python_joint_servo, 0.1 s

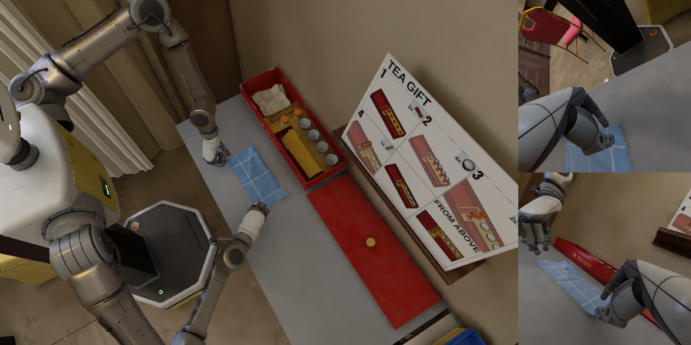R joints -4 57 -39 116 -23 -10 74, 501 -234 46, 39 37 -84, 77 37 52, 6, tips 16 35 134, 17 66 135, 7 47 80, -11 44 71. L joints 101 30 -137 105 -31 7 51, 493 15 46, 50 -13 -86, 78 49 38, 6, tips 16 -35 134, 17 -66 135, 7 -47 80, -11 -43 71. Torso joints 758. Base. Camera 405 -563 1169, 14 37 -92, 87 -48 -6
right.servo_j([-0.075, 0.994, -0.673, 2.026, -0.406, -0.175, 1.295])
right.gripper.move(0.006)
right.move_thumb(0.016, 0.035, 0.134)
right.move_index(0.017, 0.066, 0.135)
right.move_middle(0.007, 0.047, 0.080)
right.move_ring(-0.011, 0.044, 0.071)
left.servo_j([1.764, 0.532, -2.397, 1.834, -0.542, 0.119, 0.887])
left.gripper.move(0.006)
left.move_thumb(0.016, -0.035, 0.134)
left.move_index(0.017, -0.066, 0.135)
left.move_middle(0.007, -0.047, 0.080)
left.move_ring(-0.011, -0.043, 0.071)
torso.move(0.758)
base.move(0.000, 0.000, 0.000)

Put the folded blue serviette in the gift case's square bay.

right.servo_j([-0.006, 1.108, -0.742, 2.060, -0.337, -0.170, 1.326])
right.move_thumb(0.016, 0.034, 0.134)
right.move_middle(0.007, 0.047, 0.081)
right.move_ring(-0.011, 0.043, 0.071)
left.servo_j([1.728, 0.610, -2.338, 1.842, -0.518, 0.185, 0.869])
left.move_thumb(0.016, -0.034, 0.135)
